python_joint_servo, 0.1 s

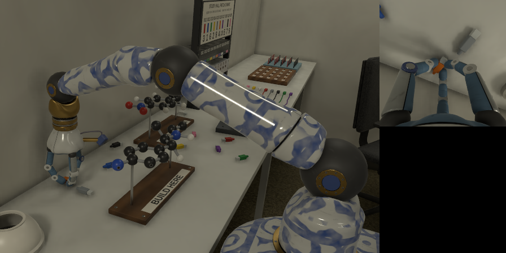R joints 0 62 -9 52 9 67 -98, 684 -44 795, 0 0 -100, -1 100 0, 13, tips 0 -18 146, 9 7 146, -12 8 144. Torso joints 452. Base. Camera 84 649 1306, 34 -87 -36, -92 -39 7
arm.servo_j([-0.002, 1.075, -0.164, 0.909, 0.153, 1.162, -1.719])
arm.gripper.move(0.013)
arm.move_thumb(0.000, -0.018, 0.146)
arm.move_index(0.009, 0.007, 0.146)
arm.move_middle(-0.012, 0.008, 0.144)
torso.move(0.452)
base.move(0.000, 0.000, 0.000)

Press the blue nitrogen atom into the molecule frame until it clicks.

arm.servo_j([0.017, 1.072, -0.131, 0.912, 0.122, 1.159, -1.864])
arm.gripper.move(0.000)
arm.move_thumb(0.000, -0.011, 0.143)
arm.move_index(0.006, -0.001, 0.143)
arm.move_middle(-0.012, 0.006, 0.144)
